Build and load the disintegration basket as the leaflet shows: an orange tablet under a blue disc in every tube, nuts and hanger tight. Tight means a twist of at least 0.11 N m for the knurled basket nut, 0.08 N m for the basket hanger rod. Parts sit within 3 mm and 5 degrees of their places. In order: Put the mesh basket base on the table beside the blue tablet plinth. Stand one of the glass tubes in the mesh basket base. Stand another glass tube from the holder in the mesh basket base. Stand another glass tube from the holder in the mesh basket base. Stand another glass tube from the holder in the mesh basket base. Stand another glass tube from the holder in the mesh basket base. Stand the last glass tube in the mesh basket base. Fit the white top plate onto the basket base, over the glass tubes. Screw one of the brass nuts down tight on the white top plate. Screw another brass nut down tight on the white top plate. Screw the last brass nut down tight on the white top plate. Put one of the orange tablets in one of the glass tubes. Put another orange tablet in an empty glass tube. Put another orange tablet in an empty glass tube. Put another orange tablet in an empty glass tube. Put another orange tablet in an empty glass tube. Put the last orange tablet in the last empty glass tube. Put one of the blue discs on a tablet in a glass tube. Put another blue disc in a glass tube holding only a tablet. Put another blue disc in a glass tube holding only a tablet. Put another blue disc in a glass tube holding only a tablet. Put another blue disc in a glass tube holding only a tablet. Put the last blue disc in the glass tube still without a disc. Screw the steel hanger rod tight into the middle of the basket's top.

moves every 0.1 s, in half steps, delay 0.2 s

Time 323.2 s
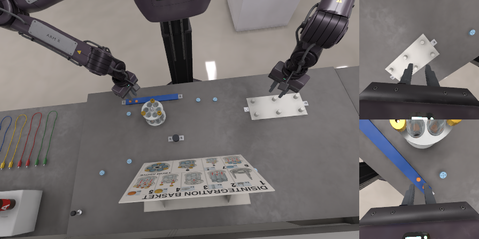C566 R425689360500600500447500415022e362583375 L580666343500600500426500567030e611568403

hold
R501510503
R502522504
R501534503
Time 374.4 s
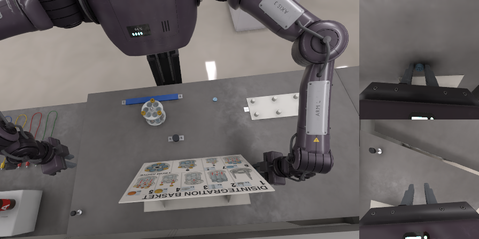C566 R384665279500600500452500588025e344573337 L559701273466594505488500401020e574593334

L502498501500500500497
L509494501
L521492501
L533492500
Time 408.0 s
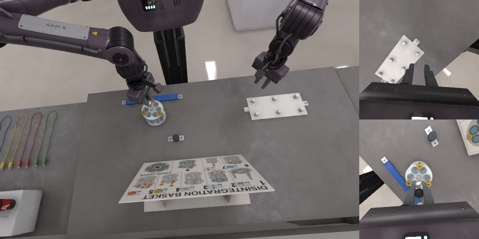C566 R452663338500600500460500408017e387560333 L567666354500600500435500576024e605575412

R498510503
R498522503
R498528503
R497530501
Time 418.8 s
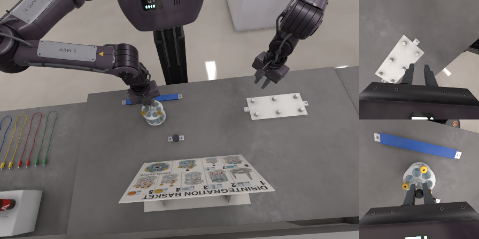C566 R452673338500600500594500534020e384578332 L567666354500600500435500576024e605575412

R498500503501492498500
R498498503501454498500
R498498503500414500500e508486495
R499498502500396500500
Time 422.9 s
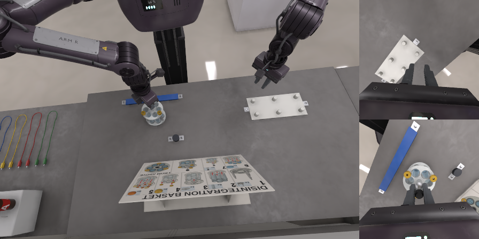C566 R452673338500600500551501414017e390565331 L567666354500600500435500576024e605576412

R496502502500608500500
R496502502500608500500
R496502502500608500500e490516501
R496502502500608500500
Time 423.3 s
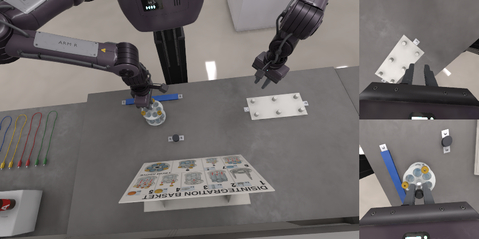C566 R452673338500600500471500404017e387569331 L567666354500600500435500576024e605576412

R498502503500608500500
R497502505500608500500e494516501
R497502505501608498500
R498502503500608500500
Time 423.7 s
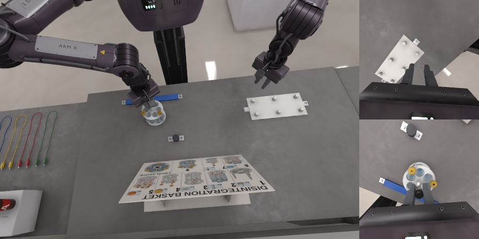C566 R452673338500600500409500458017e386572331 L567666354500600500435500576024e605575412

R497502505500606500500
R500502504500606500500e497514501 Le499496494
R500502504500608500500
R500502504501608498500
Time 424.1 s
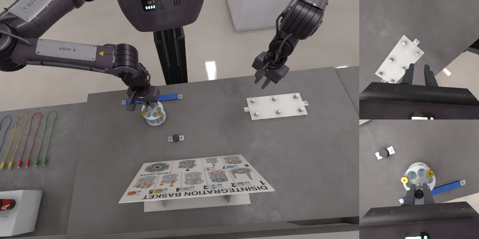C566 R452673338500600500408500538017e384576332 L567666354500600500435500576024e605575412

R500502504501606498500e503496499
R498502503500606500500e509486496
R499502502502608501500
R499502502502608501500
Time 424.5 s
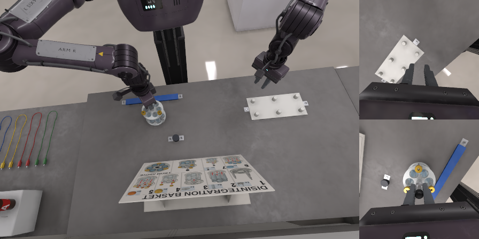C566 R452673338500600500466500594017e384576332 L567665354500600500435500576024e605575412

R499502502500608500500e504494498 Le499498497
R499502502500608500500e504486498 Le499498494
R497502501500608500500
R497502501500604500500
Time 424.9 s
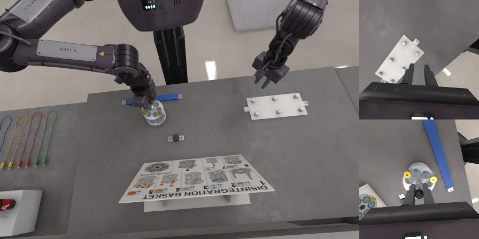C566 R452673338500600500538500593017e384577332 L567665354500600500435500576024e605575412

R497502501500588500500e497510501
R497502501500568500510
R497502501500538500505
R497502501500512500500
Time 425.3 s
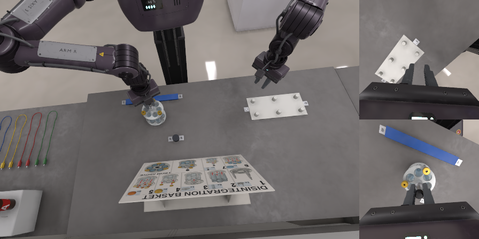C566 R452673338500600500590500545017e384578332 L567665354500600500435500576024e605575412

hold
hold
R497500501
R499498502500492500500
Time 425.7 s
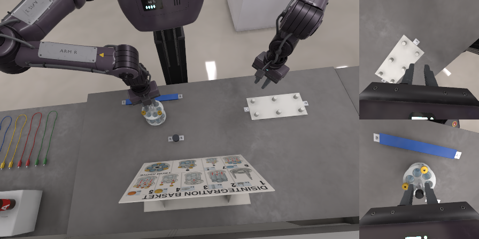C566 R452673338500600500594500534023e384579332 L567666354500600500435500576024e605575412

R498498503498454499500
R498498503498412499500
R497498501500396500500e508484495
R497500501500394500500
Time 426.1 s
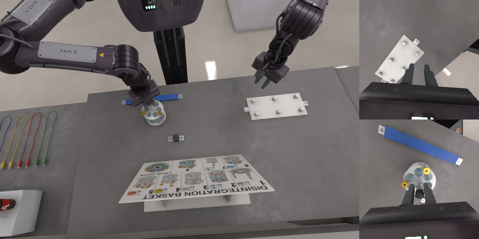C566 R452673338500600500582500557022e384579332 L567666354500600500435500576024e605575412

R499500502500392500500
R499498502500392500500e509482496
R497498501500394500500
R498498503500394500500
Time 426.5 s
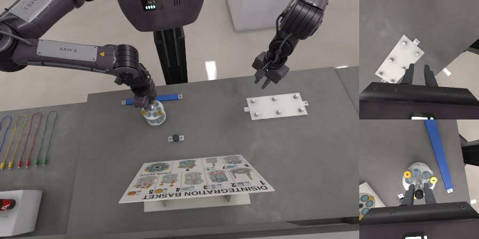C566 R452673338500600500503500600022e385575331 L567666354500600500435500576024e605576412

R498498503498392499500e508484498
R497498501498392499500
R497500501500394500500e507478497
R497500501500394500500
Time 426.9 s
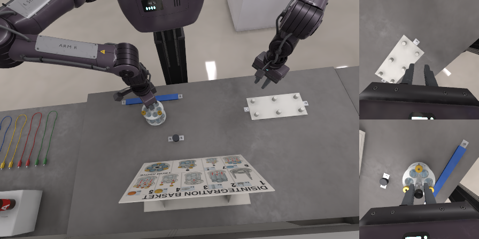C566 R452673338500600500436500577022e386572331 L567665354500600500435500576024e605576413

R499498502500394500500
R499498502500394500500
R499498502500392500500e508480498
R496498502501392498500
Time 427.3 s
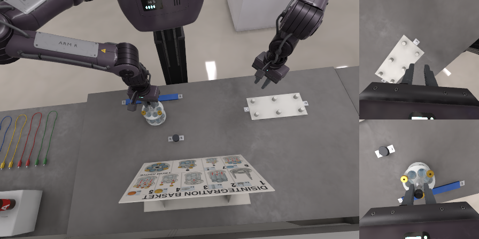C566 R452673338500600500400500495022e388567331 L567666354500600500435500576024e605575412

R496500502501394498500e512478500
R499500502498394499500
R499498502498392499500e500500500
R499498502500396500478
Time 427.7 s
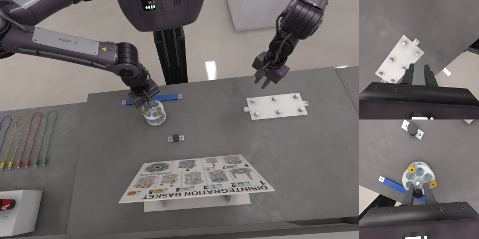C566 R452673338500600500428500430022e390563331 L567665354500600500435500576024e605575412

R496498502500412500500
R497498501500432500500
R499500502500462500500
R499500502
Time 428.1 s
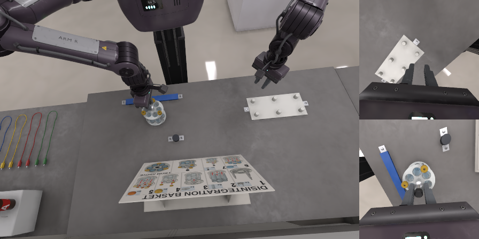C566 R452673338500600500499500400018e391562331 L567666354500600500435500576024e605575412

hold
hold
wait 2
R499502502500546500500
R499504502500594500500
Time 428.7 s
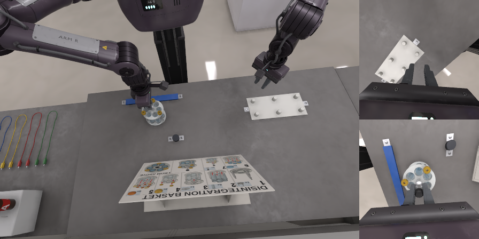C566 R452673338500600500504500400017e391561330 L567666354500600500435500576024e605575412

R499504502500610500500
R497504501500612500500e486522500
R497504501500612500500
R497504501500612500500
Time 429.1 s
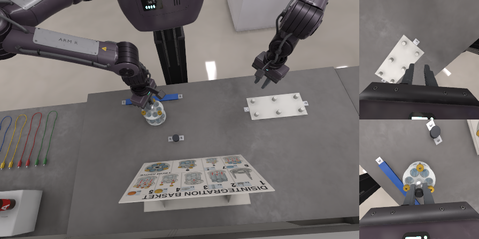C566 R452673338500600500441500419017e389566331 L567665354500600500435500576024e605575412

R498504499500614500500e490516501
R498504499500614500500
R496504500500612500500
R496504500500612500500
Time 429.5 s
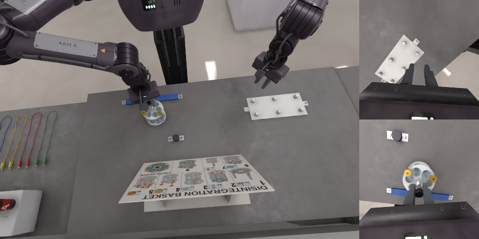C566 R452673338500600500400500492017e387570331 L567666354500600500435500576024e605575412

R496504500500612500500e497514501
R496504500500612500500
R494508501500612500500
R494508501500610500500
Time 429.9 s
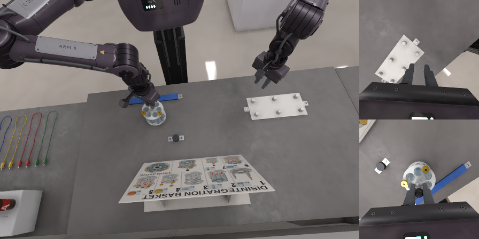C566 R452673338500600500429500570017e385574331 L567665354500600500435500576024e605574412

R494510501502594501500
R493510503502574501500e501510498
R493510503500568500500
R493510503500566500500
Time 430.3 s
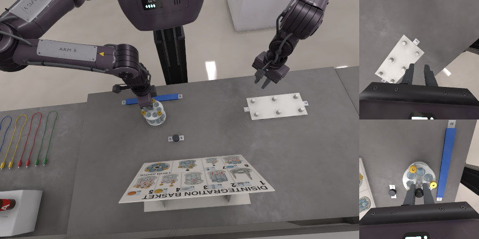C566 R453673338500600500490500599017e384577332 L567666354500600500435500576024e605574412

R495510504502566501500e504502498 Le499498497
R495512504502566501500e508490495 Le499498497
R495512504500566500500e505500496
R495512504500562500500e498512499
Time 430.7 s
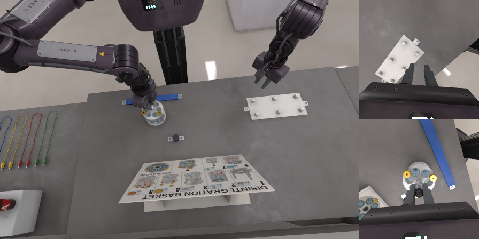C566 R453673338500600500539500592017e384577332 L567666354500600500435500576024e605575412

R495510504502540501500e498510499
Le501500498
R495508504e501506498
hold
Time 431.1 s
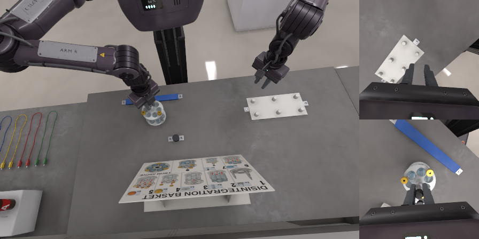C566 R452673338500600500573500568017e384578332 L567665354500600500435500576024e605574412

hold
R495506504500516500500
R495508504500532500500
R495508504500536500500
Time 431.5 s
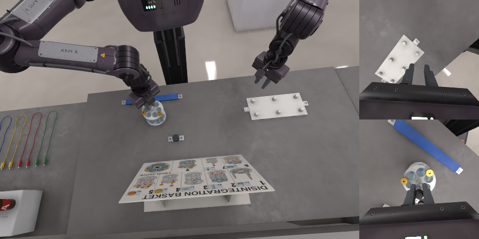C566 R452674338500600500575500566017e384578332 L567666354500600500435500576024e605575412

R495508504500534500500
R495506504500522500500
hold
hold
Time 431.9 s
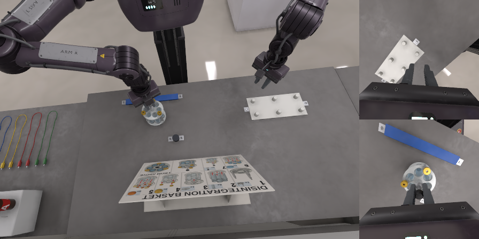C566 R452674338500600500589500546017e384579332 L567666354500600500435500576024e605575412

R495502504
R495500504500502500513
hold
R498498503
hold
